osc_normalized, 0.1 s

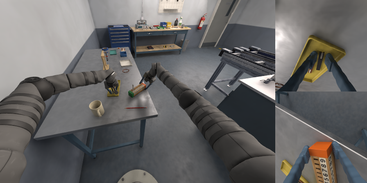R 785 -42 32, 32 32 -89, -62 -64 -45, 58. L 703 233 24, 36 15 -92, -39 92 0, 22. Camera 103 1 583, 73 1 -68, 2 -100 0

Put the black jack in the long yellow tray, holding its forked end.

[0.000, 0.000, 0.000, 0.000, 0.000, 0.000, 0.14, -0.002, -0.001, 0.017, 0.000, 0.000, 0.000, 0.65]
